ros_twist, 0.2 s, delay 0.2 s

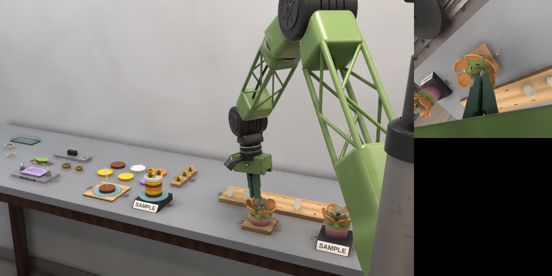R 820 72 80, -14 -11 -98, 76 62 -18, 3. Base. Camera -390 433 695, 93 -16 -32, -17 -99 2

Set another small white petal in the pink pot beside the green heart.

twist: {linear: {x: -0.003, y: -0.003, z: -0.011}, angular: {x: 0.00, y: 0.00, z: 0.00}}
gripper: {position: 0.000}
cmd_vel: {linear: {x: 0.000, y: 0.000}, angular: {z: 0.00}}
